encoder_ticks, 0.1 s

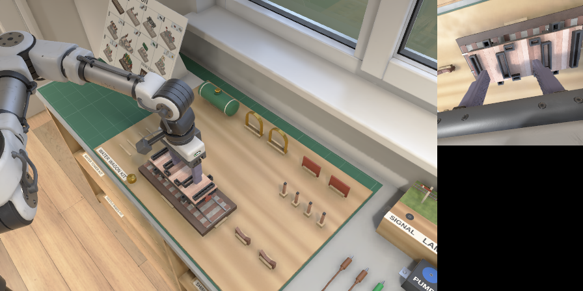R joints -57 93 94 134 -89 -85 -67, 582 -57 126, 0 0 -100, 16 99 0, 71. Torso joints 645. Base. Camera 236 -476 817, 49 44 -75, 62 -78 -5
1396,3106,3118,3572,1033,1080,1282,71,645,0,0,2048

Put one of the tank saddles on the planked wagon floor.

1493,3116,3107,3559,1016,1080,1199,58,644,0,0,2048
